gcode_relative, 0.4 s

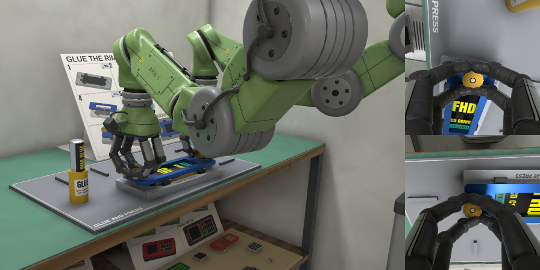R 436 -105 906, 0 0 -100, 1 100 0, 0, tips 19 -12 148, 18 0 144, -18 15 147, -18 5 141. L 443 94 893, 0 0 -100, 99 14 0, 0, tips 19 5 132, 18 -8 132, -18 -3 132, -18 6 131. Base. Camera -182 646 1192, 62 -75 -24, -76 -64 4

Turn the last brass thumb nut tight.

T1 G91 G1 X0.0 Y0.0 Z0.0 A0.0 B0.0 C0.0 S1.3
T1 M100 (thumb) 0.3 -2.1 0.3
T1 M100 (middle) 0.0 1.8 1.1
T1 M100 (ring) 0.0 -1.8 0.1
T2 G91 G1 X-0.2 Y0.3 Z0.2 A0.0 B0.0 C-19.9 S0.0
T2 M100 (thumb) 0.5 -20.4 -16.3
T2 M100 (index) 0.0 28.4 -25.8
T2 M100 (middle) 0.0 29.8 -26.2
T2 M100 (ring) 0.0 -30.0 -26.3
